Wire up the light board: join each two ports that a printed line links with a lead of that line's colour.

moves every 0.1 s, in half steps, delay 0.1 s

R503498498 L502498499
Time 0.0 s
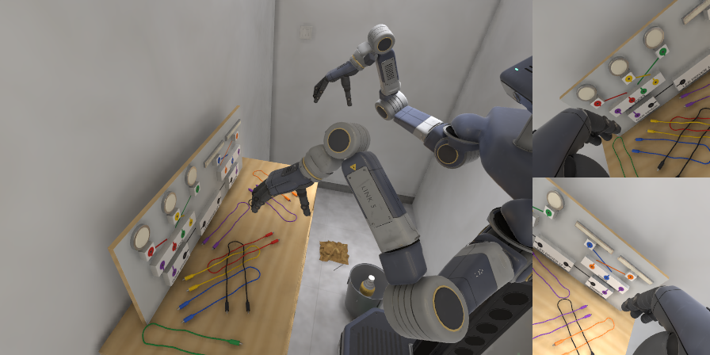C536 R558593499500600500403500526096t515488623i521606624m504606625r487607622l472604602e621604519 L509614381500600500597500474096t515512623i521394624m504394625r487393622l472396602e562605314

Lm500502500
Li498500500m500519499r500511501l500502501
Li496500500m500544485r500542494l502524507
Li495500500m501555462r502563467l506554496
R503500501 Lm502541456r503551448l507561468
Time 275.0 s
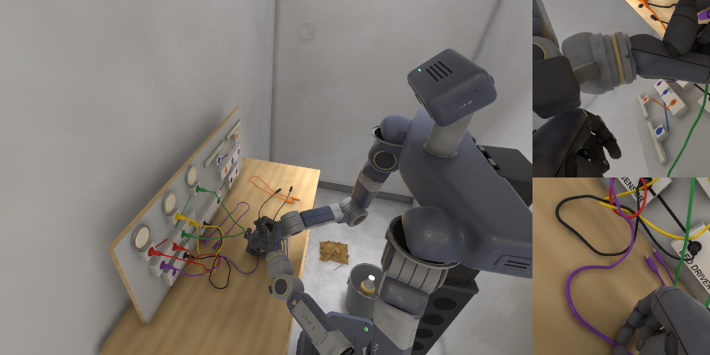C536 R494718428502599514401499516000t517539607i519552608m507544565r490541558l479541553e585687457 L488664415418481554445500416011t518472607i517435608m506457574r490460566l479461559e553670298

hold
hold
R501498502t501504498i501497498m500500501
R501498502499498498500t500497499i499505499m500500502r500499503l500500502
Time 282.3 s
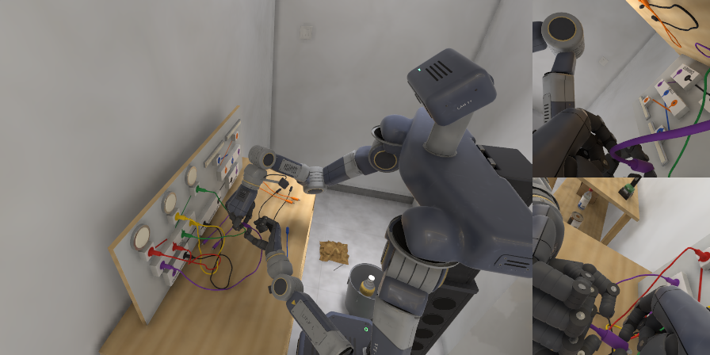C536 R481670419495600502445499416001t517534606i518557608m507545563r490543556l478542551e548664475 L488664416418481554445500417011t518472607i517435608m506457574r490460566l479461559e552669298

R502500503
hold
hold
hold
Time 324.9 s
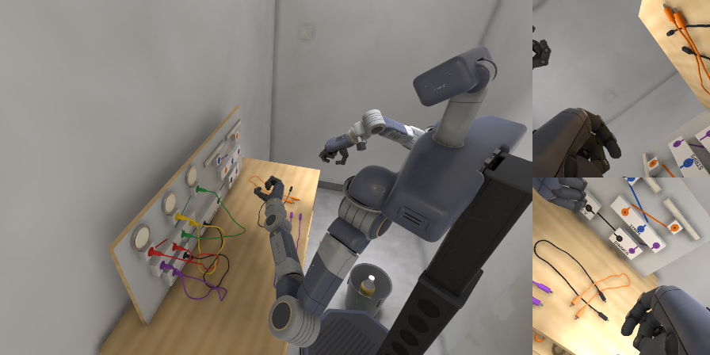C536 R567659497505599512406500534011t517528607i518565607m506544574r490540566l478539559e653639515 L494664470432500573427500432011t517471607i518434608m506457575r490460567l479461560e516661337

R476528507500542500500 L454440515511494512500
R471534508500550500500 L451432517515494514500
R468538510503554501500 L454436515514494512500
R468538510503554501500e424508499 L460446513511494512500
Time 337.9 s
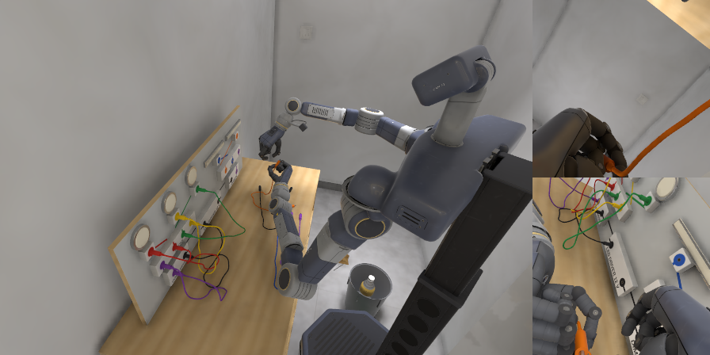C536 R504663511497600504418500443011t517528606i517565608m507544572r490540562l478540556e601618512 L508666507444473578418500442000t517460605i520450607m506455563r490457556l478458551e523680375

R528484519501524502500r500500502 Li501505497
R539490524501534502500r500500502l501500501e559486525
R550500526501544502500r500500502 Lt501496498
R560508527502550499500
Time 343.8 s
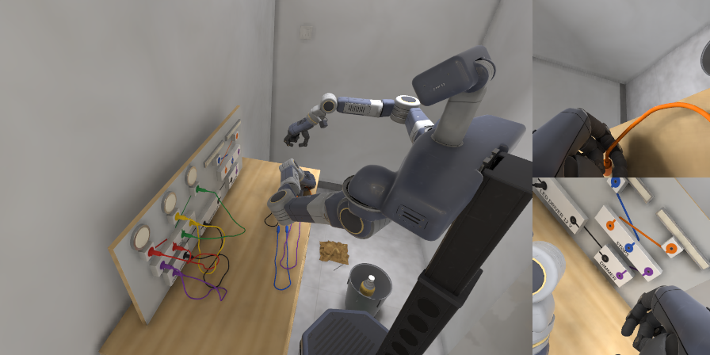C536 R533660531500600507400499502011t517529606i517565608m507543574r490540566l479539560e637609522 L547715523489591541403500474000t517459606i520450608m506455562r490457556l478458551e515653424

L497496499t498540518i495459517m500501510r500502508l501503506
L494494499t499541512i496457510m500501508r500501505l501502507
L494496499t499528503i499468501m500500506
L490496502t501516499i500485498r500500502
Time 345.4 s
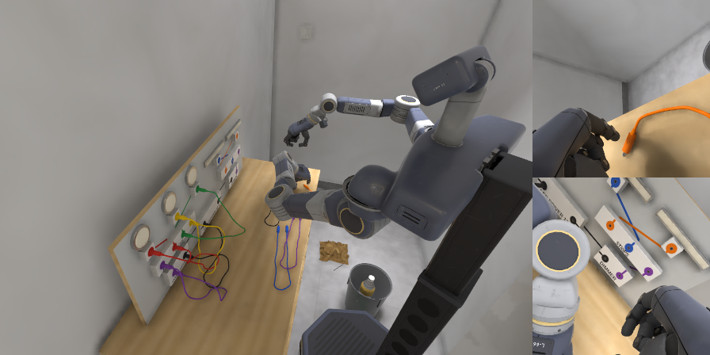C536 R533660531500600507400499502011t517529606i517565608m507543574r490540566l479539560e637609522 L540705526489591541403500474061t515505625i515402626m506456574r491460566l478461560e513648425

L501444497
L501452497
L501464497
L499480496
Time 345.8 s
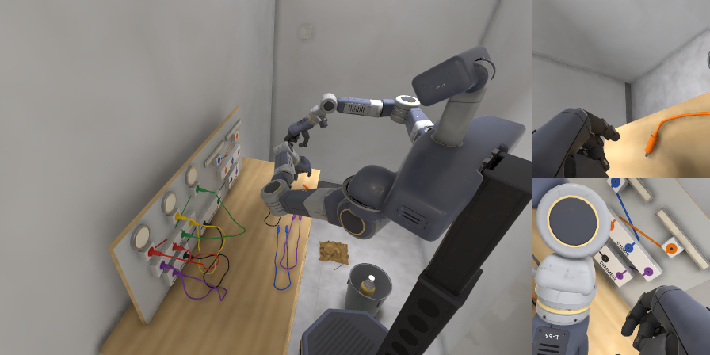C536 R533660531500600507400499502011t517529606i517565608m507543574r490540566l479539560e637609522 L540696526489591541403500474061t515505625i515402626m506456574r491460566l478461560e510645425

hold
L501498497
hold
L501496497t500497500i500502500
L498490490504498502500t500491499i500510497
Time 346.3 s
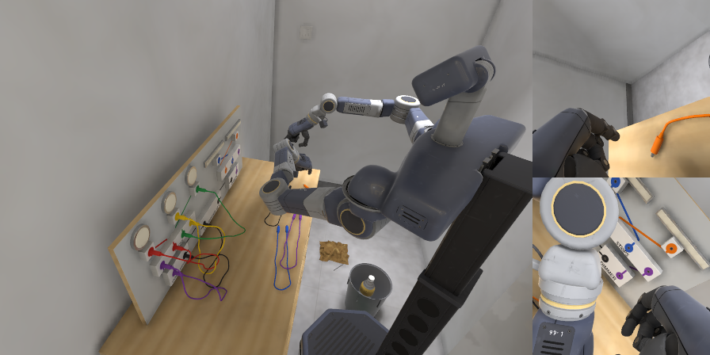C536 R533660531500600507400499502011t517529606i517565608m507543574r490540566l479539560e637609522 L540693526489591541403500474060t515504625i515402626m506456574r491460566l478461560e509644425

L495480482509498503500t500489495i500510495
L490466468515496504500t500490491i500510490
L484452455521494505500t501488483i501511484e454504437
R506498488500506500500 L479438439528492509500t501489486i501511487
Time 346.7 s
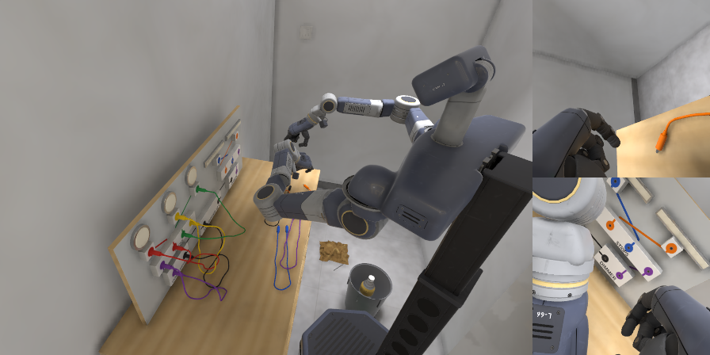C536 R533660531500600507400499502011t517529606i517565608m507543574r490540566l479539560e637609522 L538688522486587548404500472041t515492618i515416618m506456574r491460566l478461560e505645420

R515500480500512500500 L475426429534492510500t501488491i501510492
R527500469503520501500 L476416424537490511500t501490497i501509498
R540500460503528501500e530460494 L478414423538490513500t501489499i501505500
R554500445502538499500e535448490 L476414424539490514500i501505500
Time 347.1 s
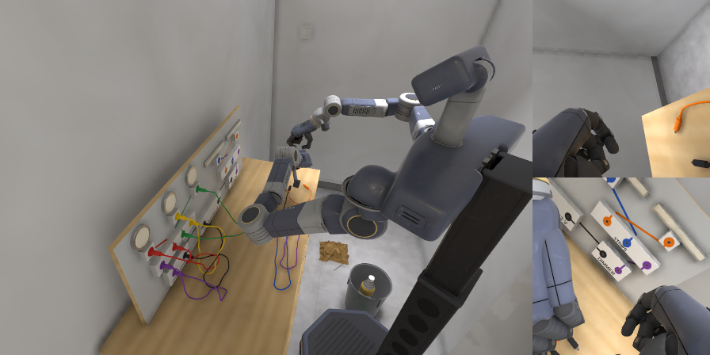C536 R538660526500600508401499513011t517529606i517565608m507543574r490540566l479539560e641607521 L532671508475570567406500465020t517478607i517429608m506456574r491460566l478461560e494647398

R565504433502546499500e528466491 L475414429539490517500t500499500i500501500
R568506426502552499500e517492496 L470418446537490518500t499504500i500504499m500500499r500499499l501500499
R563508427501556497500 L463424467536490516500t500503500i500503500m499500500r499500500l501500500
R548520432501558497500 L455430495537490518500t500499500i500501500m500500501
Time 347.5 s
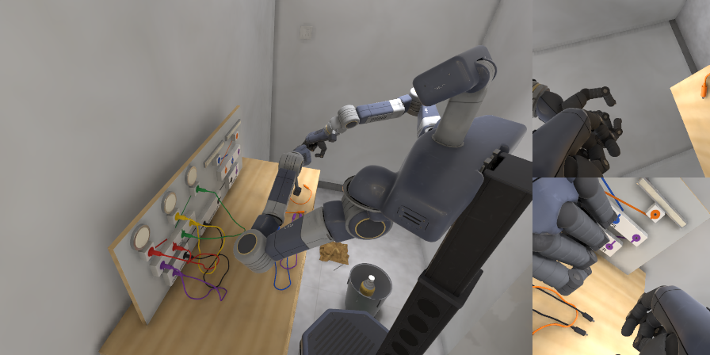C536 R553661510504600509414499551011t517529606i517565608m507543574r490540566l479539560e647599520 L524649494460541582410500457016t517476607i517434607m506456574r490460565l479461559e494652375

R530532438501556497500 L447434518537490518500t501495499i501504499m500500499r500500499l500500499
R506546442501556497500e394514505 L439436542535490519500t500497500i500501500m500500501r500500501l500499500
R487558446501556497500e370528498 L436440559536490521500t500497499i500503499m500500499r500499500l500500499
R469570451502556496500e351536482 L435444565536490521500t501494498i501507498m500500497r500499498l500500498
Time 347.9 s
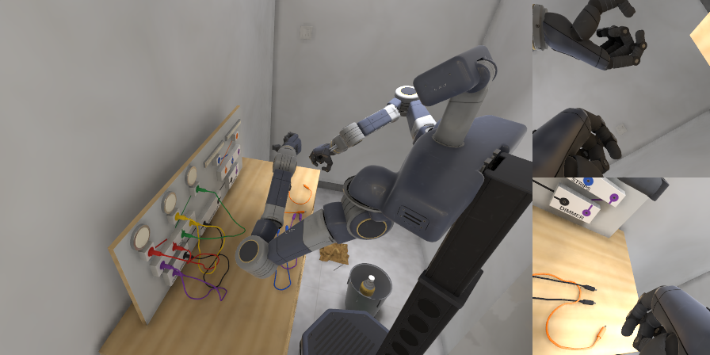C536 R556671498509599507442500582011t517529606i517565608m507543574r490540566l479539560e627602520 L511634503450511586413500450011t517472606i518436607m506457574r490460566l479461559e494653377

R456578455502556496500e353548468 L439446562534490520500t501500500i500499500m500500501r500500501l500500501
R454580459501552497500e378564461 L449452553529490517500t500502501m500500502r500500501l500500501
R460578464501546497500e405568459 L461462542523492516500i499495502e500502524
R471576472502536499500e431562460 L475472530515496511500e493482525
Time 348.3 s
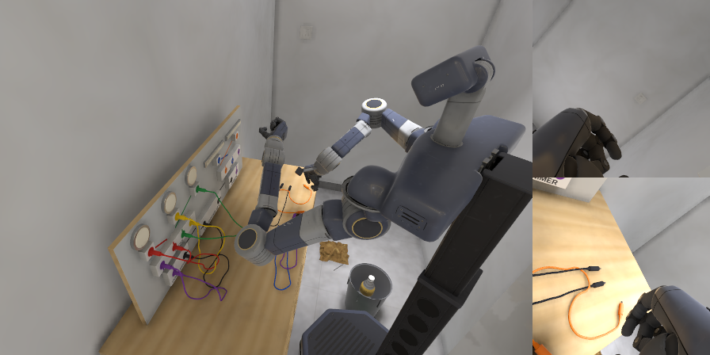C536 R547686490513599503474500596011t517529606i517565608m507543574r490540566l479539560e605611515 L499624514445489583417500444010t518471606i518435607m506457574r490460566l478461559e494652384

R478570479500526500500e453554467 L487482519510496508500e491478516
R488560486500516500500e472542478 L497492509e497490509
R495546493500508500500e485530486 Le498498501
R499530498
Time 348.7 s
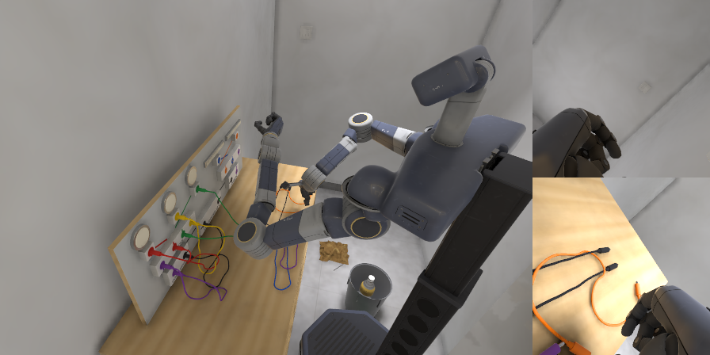C536 R543702486514599501491500600011t517529606i517565608m507543574r490540566l479539560e593624506 L496621517444481580418500443011t517472606i517434608m506457575r490460566l478461559e493649387

R502518499
hold
R502502499
hold
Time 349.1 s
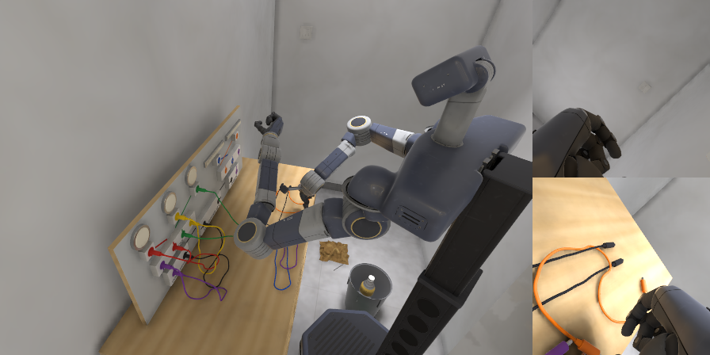C536 R543704486514599501491500600011t517529606i517565608m507543574r490540566l479539560e592626506 L496621517444481580418500443011t517472606i517434608m506457575r490460566l478461559e493649387

hold
L502498499
hold
R503498501
R504498502
hold
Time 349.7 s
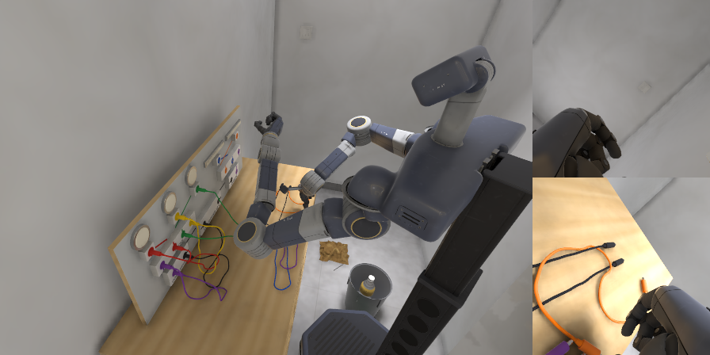C536 R543704486514599501491500600011t517529606i517565608m507543574r490540566l479539560e593626506 L496621517444481580418500443011t517472606i517434608m506457575r490460566l478461559e493649387

hold
hold
R503506498
R506516498498498501500
R506528498
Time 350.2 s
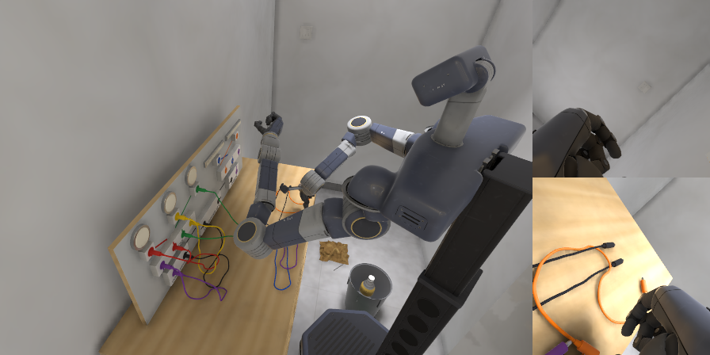C536 R543705486514599501491500600011t517529606i517565608m507543574r490540566l479539560e593627506 L496621517444481580418500443011t517472606i517434608m506457575r490460566l478461559e493649387

R506536498501498502500
R503542498e493518490
R502540499
R502534499
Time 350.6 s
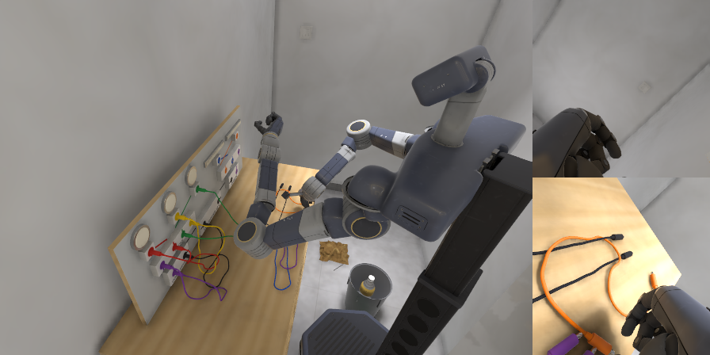C536 R544713486513599501490500599011t517529606i517565608m507543574r490540566l479539560e592631505 L496621517444481580418500443011t517472606i517434608m506457575r490460566l478461559e493649387

R504528499t500504500i500496500
R503518501t500505500i500495500
R502510499i501495500
Ri501495500
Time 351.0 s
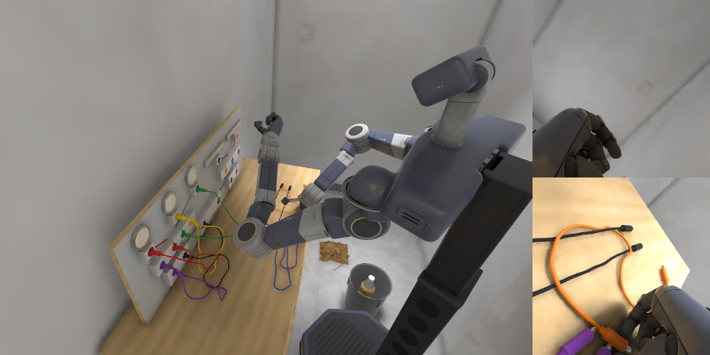C536 R544719486513599501490500600006t517531606i518562608m507543574r490540566l479539560e592633504 L496621517444481580418500443011t517472606i517434608m506457575r490460566l478461559e493649387

hold
Rt500502500i500496501
Rt500499500i500499500
Rt501503498i501496498m500500498r500500498l500501498
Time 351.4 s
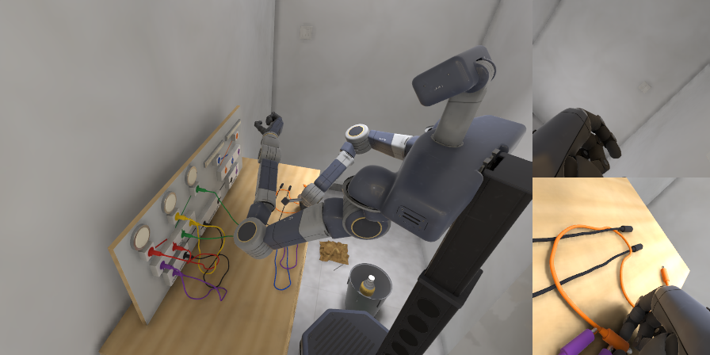C536 R544719486513599502490499600002t517534606i519559607m507543574r490540566l479539560e592634504 L496621517444481580418500443011t517472606i517434608m506457575r490460566l478461559e493649387

Rt501508496i501493496m500500497r500500497l501500497
R503494498t501509495i501492496m500500497l501500497
R503484498499498498500t501510495i502491496m500500497r500500497l501501497
R498472501500496500500t501509496m500500497r500500497l501500498
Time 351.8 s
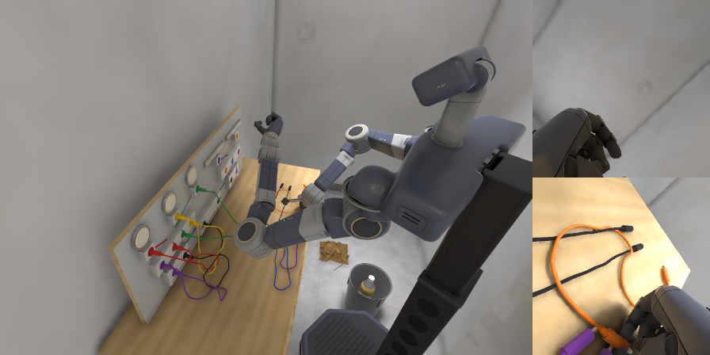C536 R544718486513599501490500599000t518535605i519557607m507543571r490540563l479539557e593633504 L496621517444481580418500443011t517472606i517434608m506457575r490460566l478461559e493649387

R495462503500490500500i502490496m500500497r500500497l500500498e502470510
R490454507500480500500i501490495m500500497r500500497l500500498e506460515
R485450510499470503500m500500497l500500498e514458520
R478450513499460503500t501509496m500500497r500501497l500501498e520456522
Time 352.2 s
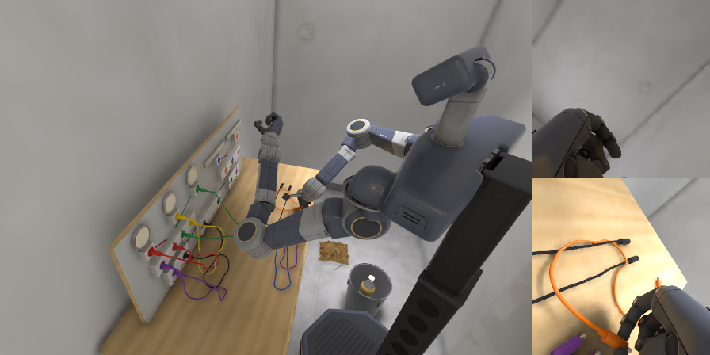C536 R542710487513599503479500598000t518536605i520557608m507543567r490540560l479540554e594625507 L496621517444481580418500443011t517472606i517434608m506457575r490460566l478461559e493649387

R471454518499450503500e526454523 L505498497
R468458520498444501500m500501498l500501498e532452524 L508502490
R466460521498444501500m500501498r499501499l500501499e536456524 L510504479
R466460521499442503500e539458521 L517506461
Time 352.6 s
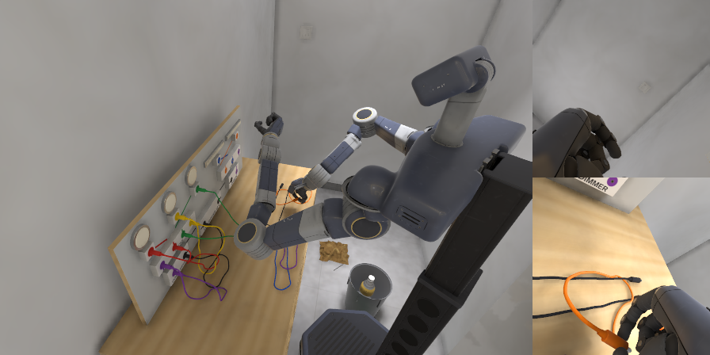C536 R536701491511599506448500586000t518536605i520557608m507544565r490541557l479541552e599618511 L496621516444481580418500443011t517472606i517434608m506457575r490460566l478461559e493650387

R468462520498442504500e544458521 L523512445
R468462520497442502500i500490494m500501499r500501499e540460516 L532518427
R468460520497442502500e538464513 L536520412
R468460520497442502500e534470510 L539522402
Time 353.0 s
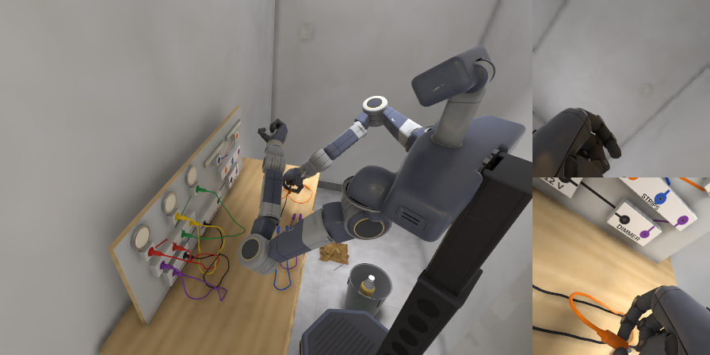C536 R527692496506599508414501551000t518536605i519557608m507545563r490542557l478541551e609606516 L502625503444481580418500443011t517472606i517434608m506457575r490460566l478461559e499660372

R468462520498442501500e525470505 L539524402e543526404
R469464519498446501500e516476501 L537526416e540518414
R471466518498452501500e507482500 L532528431e535508424
R472468519498454501500e507504503 L529534448500502500500e533504438
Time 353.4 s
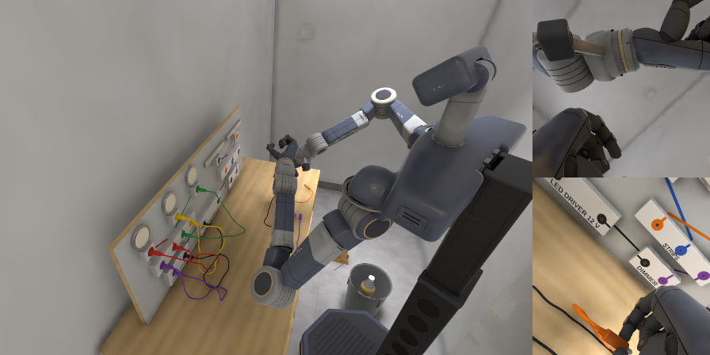C536 R520684500502600508401501512001t518536605i518557608m507545562r490542556l478541551e613600517 L510630483444480580418500443011t517472606i517434608m506457575r490460566l478461559e508665353

R471468518498452501500e508540509 L526542467e528504456
R473468517498452501500e504566509 L522550487e523508474
R471466518497450499500e488566501 L521564510e522516497
R472466519497446499500e470554492 L519578531e520526518
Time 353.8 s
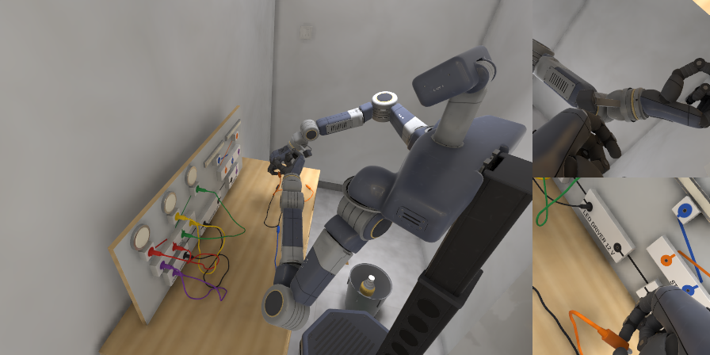C536 R513677505499600507402500478001t518536605i519557608m507545562r490542556l478541551e613611518 L515640478444480581418500443011t517472606i517434608m506457575r490460566l478461559e515667347

R474470515498450501500e460536484 L513582547e512528538
R479476512498460501500 L507580559e502524552
R486482507500474500500 L497566563e491516560
R492488503500484500500 L487550562e481508564
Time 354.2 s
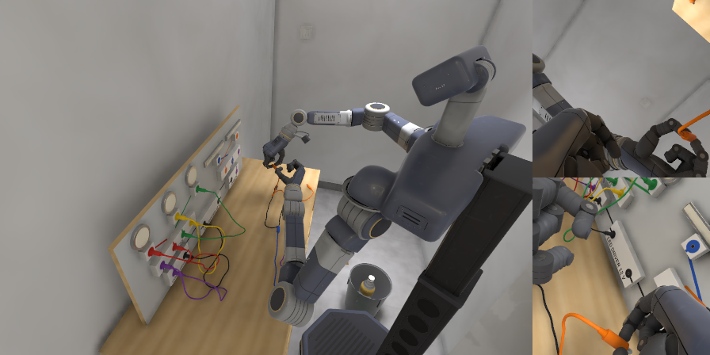C536 R507671508497600504415499448001t518536605i519557608m507545562r490542556l478541551e605616515 L517658489444480581418500443011t517472606i517434608m506457575r490460566l478461559e516672357

R498492501500492500500t501505498i501493495r500501499l500501499 L481532557e475498559
Rt501502500i501495497 L480516548e475490552
L482504534e477488538
L488500521
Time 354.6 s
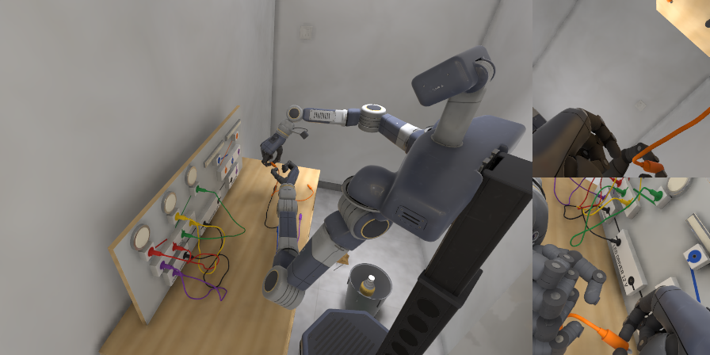C536 R506670509497600504418499443001t518535606i519557607m507545562r490543556l478542551e604616514 L513664500444480581418500443011t517472606i517434608m506457575r490460566l478461559e512672366

L494498509
hold
hold
L501498497
hold
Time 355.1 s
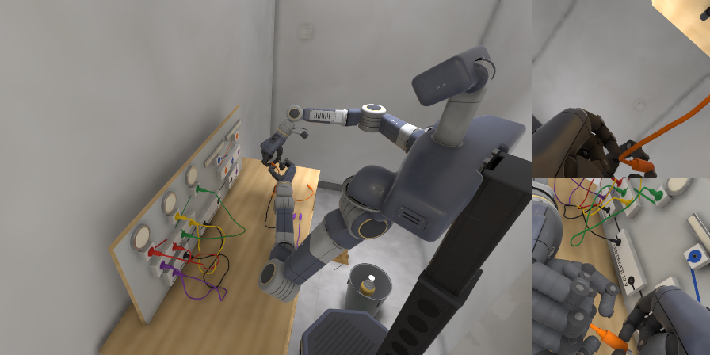C536 R506670509497600504418500443002t518534607i519557607m507545562r490543555l478542550e604616514 L511664503444481581418500443011t517472606i517434608m506457575r490460566l478461559e510671369

L501500502
L499504506503500501500
L495506511504500502500
L492508513504500502500
L492508513504500502500t500495500i500505500
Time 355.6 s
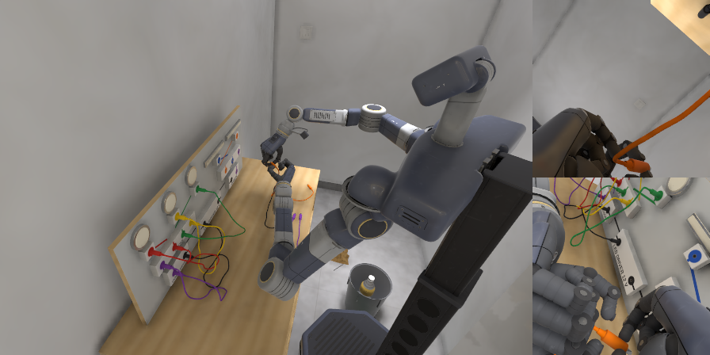C536 R506670509497600504418500443002t518534607i519557607m507545562r490543555l478542550e604616514 L510665505445479580418500443011t517472606i517434608m506457575r490460566l478461559e509670372

L494506509
L496504505501500502500i501505500
L499502503501500502500i501506500
Lt500499500
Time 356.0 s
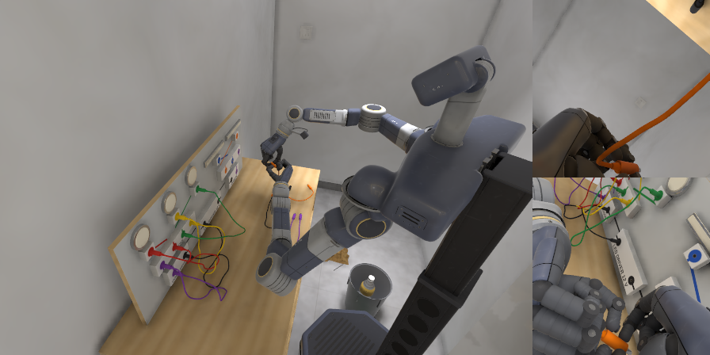C536 R506670509497600504418500443002t518534607i519557607m507545562r490543555l478542550e604616514 L508666507445477580418500443005t517467606i518439608m506457575r490460566l478461559e508670373

Lt500498500i500506500
Lt500500499i500503498
Lt501494497i501508496m500500497r500500498l501500498
Lt502489494i503512493r500500497
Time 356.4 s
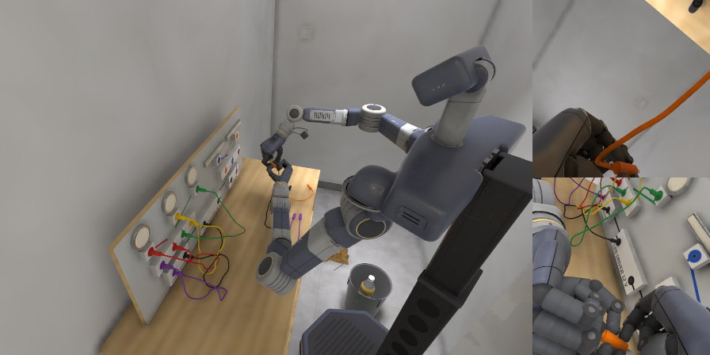C536 R506670509497600504418499443002t518534607i519557607m507545562r490543555l478542550e604616514 L508666507445476580418500443002t517467607i518443609m506457575r490460566l478461559e508670374

Lt502487494i503512493m500500497l501500497
Lm500500497r500500497
Rt500505498 Lm500500497r500500497l501500497
Rt500504498 Lm500500497
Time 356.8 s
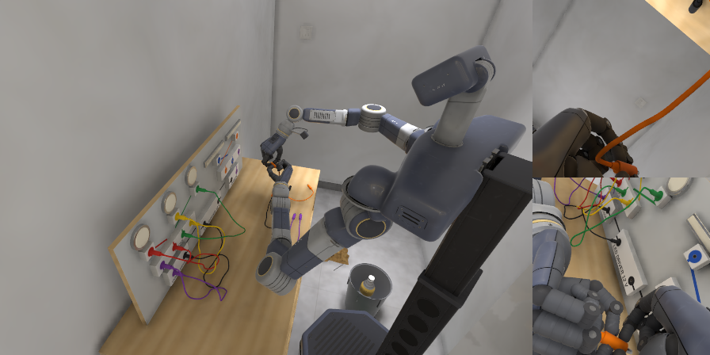C536 R506670508497600504418500443002t518534607i519557607m507545562r490543555l478542550e604616514 L508667507445477580418500443000t517466606i519443608m506457571r490460563l479461557e508670374

Lt501490495i502511494m500500497r500500497l500500498
L502498499t501494497i502508496m500500497l500500498
Lt500496498i501507497m500500497r500499497l500500498
Lt501495498m500500497l500499498
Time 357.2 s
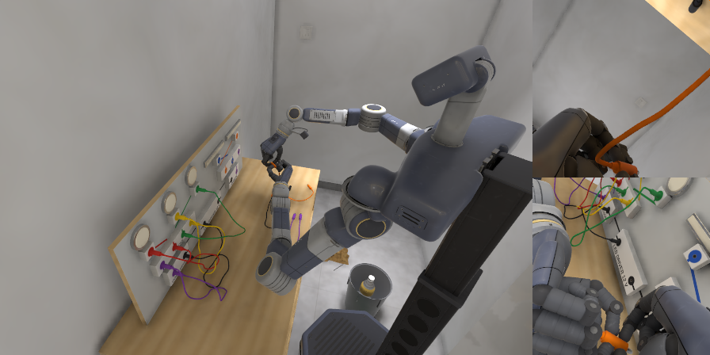C536 R506670509497600504418500443002t518534606i519557607m507545562r490543555l478542550e604616514 L508666507445476580418500443000t517465606i518443608m506457567r490460559l479461554e508670374

L503498498r500499498
Lm500499498
hold
Rt500503499i501496498 Lm500499499r499499499l500499499
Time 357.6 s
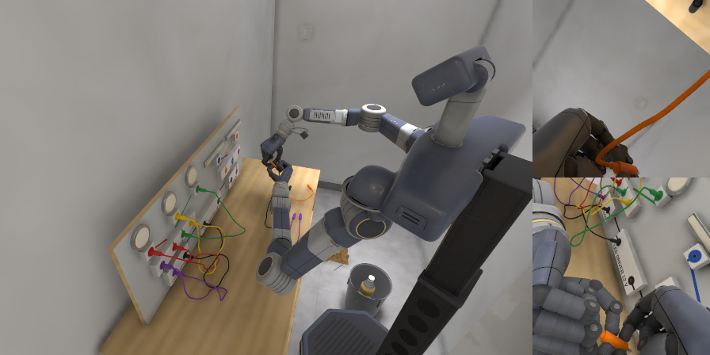C536 R506670509497600504418500443002t518534606i519557607m507545562r490543555l478542550e604616514 L508666507445477580418500443001t518466606i518444609m506456563r490459557l479460552e509670374

R502500499t500501500i500499500
R500500500t500499500i500501500
R500498500t500498500i500502500
R502496499t500496501i500503500
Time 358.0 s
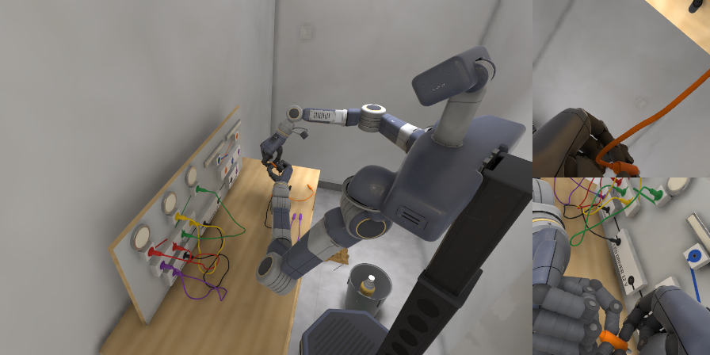C536 R506670509497600504418500443003t518534606i518558608m507545562r490543555l478542550e604616514 L508666507445477580418500443002t518466606i518444609m506455563r490458556l478459551e509670374

R502490499t500495500i499504499
R500484500t499491501i498510500m500499505r500498504l500498503 L502500499
R498474504t499495500i499508500m500498507r500499503l501497504
R496468505t500501500i500502501m500499508r500498507l500498504 Lt500493497i501508496r500499499l500499500
